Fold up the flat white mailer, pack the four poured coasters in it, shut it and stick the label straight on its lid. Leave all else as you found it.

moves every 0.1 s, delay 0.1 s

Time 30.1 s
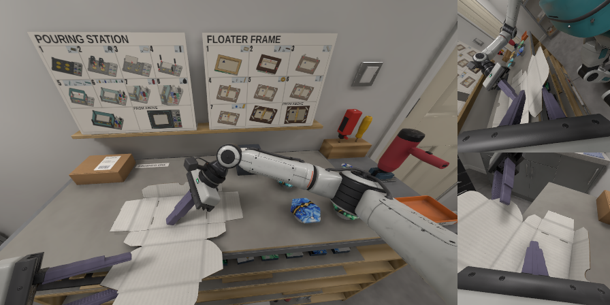C536 R452608314434570472460499592000e567569310 L444595282578545543507562422037e364541186 E488535

L500510544490499498500
L500517541492499499495
L500519536493500499500
L501517532494500499500
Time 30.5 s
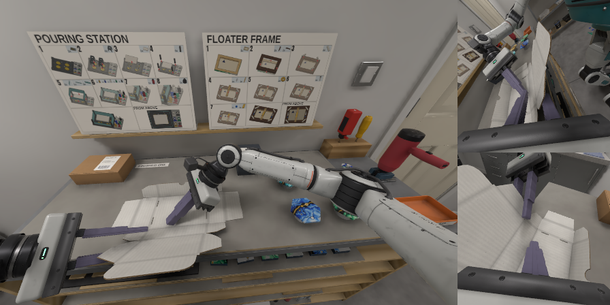C536 R452608314434570472460499592000e567569309 L444599300579550536508551414032e360544209 E488535

L501510519497499500500
L500503507
hold
hold
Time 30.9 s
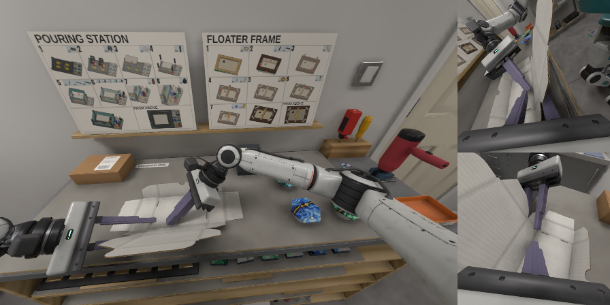C536 R452608314434570472460499592000e567569309 L445603307579551535508547412032e360546220 E488535

hold
L500500500500500500468
hold
hold
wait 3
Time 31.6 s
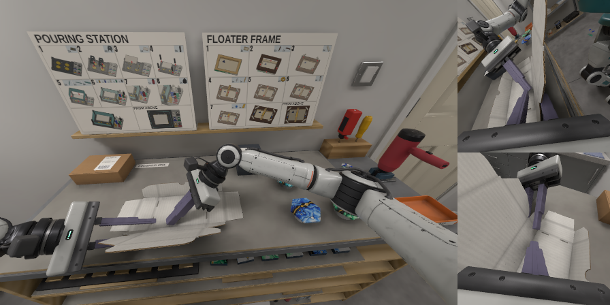C536 R452608314434570472460499592000e567569309 L445603307579551535509547412016e360546219 E488535

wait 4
L499502500
hold
hold
R514495509499505499500e515492500
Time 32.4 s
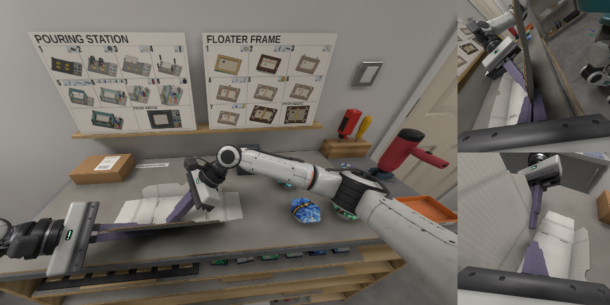C536 R452608314434570472460499592000e567569309 L445603307579550535509548412002e360546219 E488535

R528484519499510498500
R540479523501513497500
R547485521501513495500 L499502501498500500500
R552493518501512493500 L499501502492500500500
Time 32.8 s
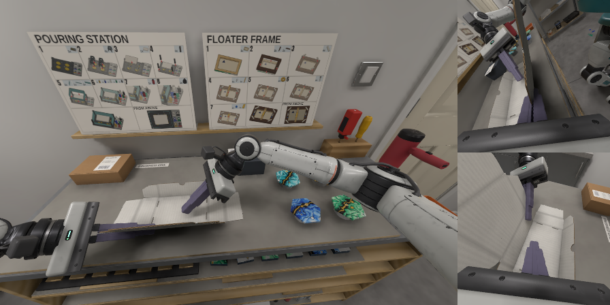C536 R465602321434573483475500597000e577565309 L445603307579550535508547412002e360546219 E488535

R554499516501511491500 L499500504486500499500e501494518
R555503514502509489500 L498500505484500499500
R552506511502507487540e526484489 L498501505484500499500
R538511507501503487540e513487495 L498501504483500499500
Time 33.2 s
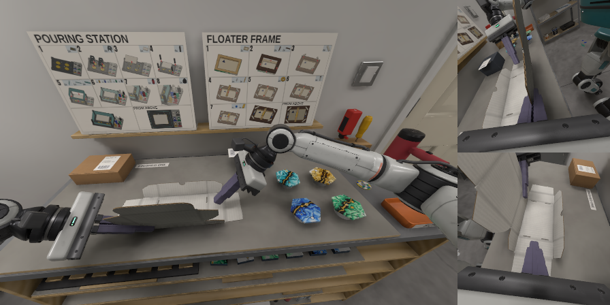C536 R489601328443582495490500600000e594559303 L444602308580555524509530405002e360544225 E488535

R523515504500501489540 L499501504483500499500
R513514503500500492540 L499502505483500499500
R508509501500500494540 L499502504485501499500
R504504501500500497540 L499502503491500500500
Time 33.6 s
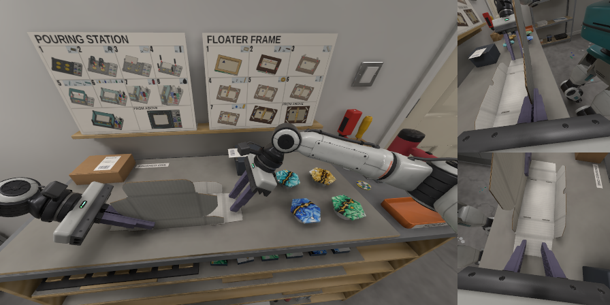C536 R498607330455589496492500600050e597556302 L444602310582557510508505400002e362543235 E488535

R501502500500500499540
R500501500500500500540
R500500500500500500530 L500502500500500500500
hold
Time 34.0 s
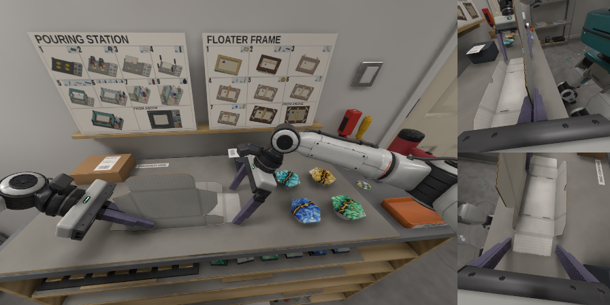C536 R499607330456590496492500600127e597555302 L444602311582557507508500400002e363543238 E488535

hold
R485502499
R470504498
R464503498500500504500
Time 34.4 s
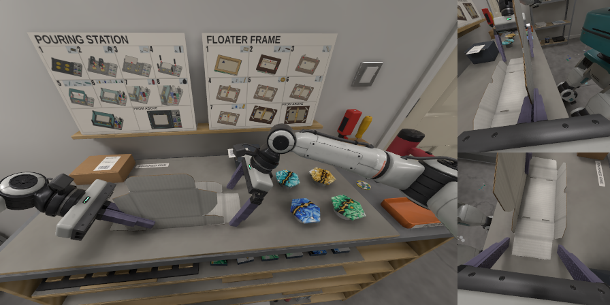C536 R495608329456590496492501600128e595556303 L443602311582557507508500400002e363543238 E488535

R465501498500500508500
R468500497500500511500
R470499497499500513500
R473499497499500516500 L500502500
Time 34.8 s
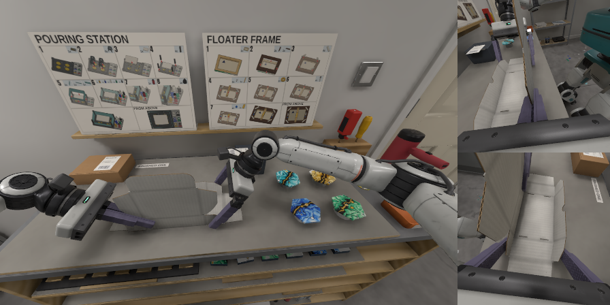C536 R480608328446584496492500600128e587560306 L444602311582557507508500400002e363543238 E488535

R478500497499500517500
R489500498499500511500e508509493
hold
R499500500
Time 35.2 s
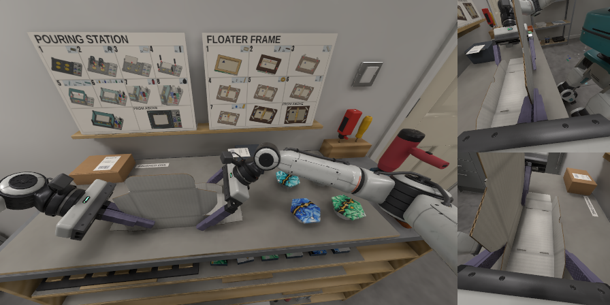C536 R473608327431572495492500600128e589566303 L443602311582557507508500400002e363543238 E488535

R500500500500500500485
R500500500
hold
hold
hold
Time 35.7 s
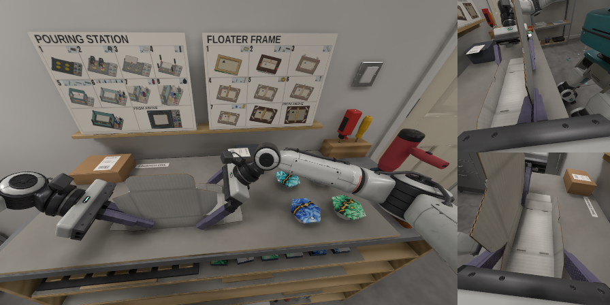C536 R473608327431572495492500600116e589566303 L444602311582557507508500400002e363543238 E488535

hold
R500501500500500500497
hold
hold
L500502500500500500534
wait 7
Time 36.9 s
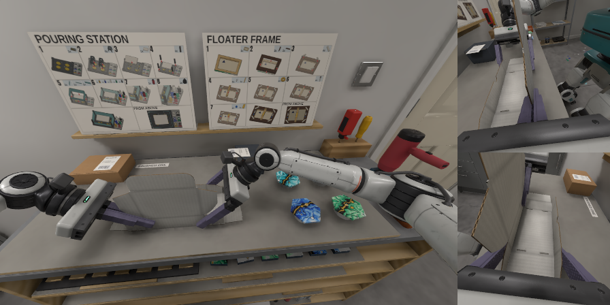C536 R473608327431572495492500600116e589566303 L444602311582557506508500400002e363543239 E488535

L500501500
hold
L499492500500500501500
L497479499500500502500
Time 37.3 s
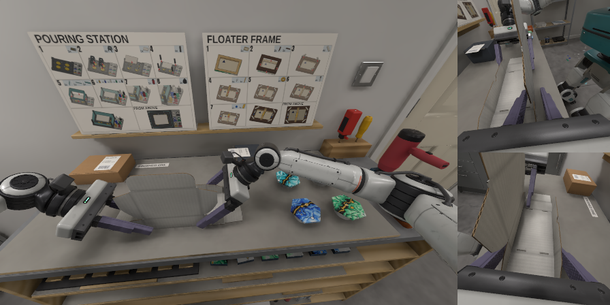C536 R473608327431572495492500600116e589566303 L443602310582557506508500400036e364543238 E488535

L496468499500500502500
L495462499500500503500e499485495
L496464492499501503500e498484491
L497471481499501503500e496490483
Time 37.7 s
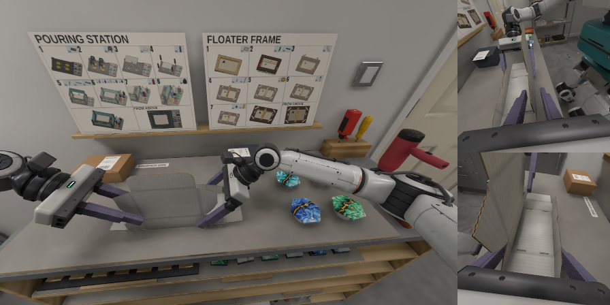C536 R473608327431572495492500600116e589566303 L442588310579561507508500400036e363538236 E488535

L497482473500500503500e494494473
L498490468500500503500
L489499475499501503500
L473507491499501505500
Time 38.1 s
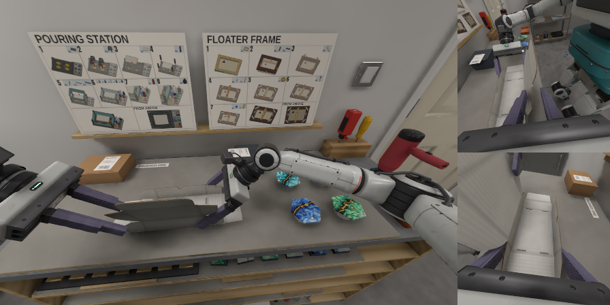C536 R473608327430572494491500600116e589566303 L440581298576565506508501400036e361535226 E488535

L461516505499500507500
L456522511499500509500
L461528516498501511540
L470535523498501514540
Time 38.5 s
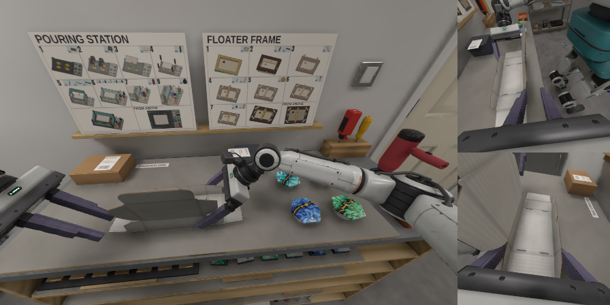C536 R473608327431572494492500600116e589566303 L423588300568573506508500400036e360536223 E488535

L479538530499500515540e507495533
L484537533499500516540e510493537
L491530536500500515540e513494540
L502521539500499514540e517493542
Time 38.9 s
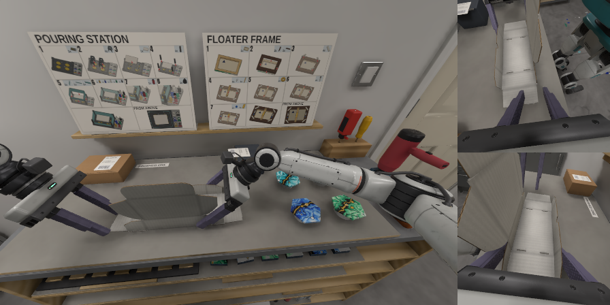C536 R473608327431572495492500600116e589566303 L415604313551586503507499400061e363535236 E488535

L506511531500499511540
L504503515500500505540
L501500504501500501540
L500500500501500500528
